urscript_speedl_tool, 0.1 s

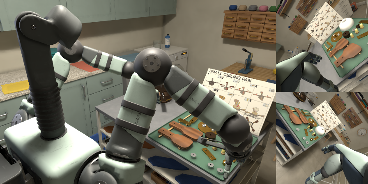R 291 494 499, 0 100 0, 64 0 77, 81, tips 13 -10 103, 20 88 105, 5 89 105, -9 34 56. L 65 483 888, 0 100 0, -64 0 -77, 81, tips 13 10 103, 18 -89 104, 3 -89 105, -11 -90 102. Base. Camera 712, -1 42 91, 100 1 0

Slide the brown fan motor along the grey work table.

speedl(in_tool([0.127, 0.093, 0.032, 0.00, 0.00, 0.00]), a=5) # right
rq_move(27) # right
set_thumb([0.000, 0.033, 0.001]) # right
set_index([0.000, -0.038, 0.002]) # right
set_middle([0.000, -0.033, 0.000]) # right
set_ring([0.000, 0.000, 0.000]) # right
speedl(in_tool([-0.072, -0.011, 0.063, 0.00, -0.01, -0.57]), a=5) # left
rq_move(23) # left
set_thumb([0.000, -0.032, 0.001]) # left
set_index([0.000, 0.032, 0.001]) # left
set_middle([0.000, 0.032, 0.000]) # left
set_ring([0.000, 0.034, 0.000]) # left
set_base([0.000, 0.000, 0.00])
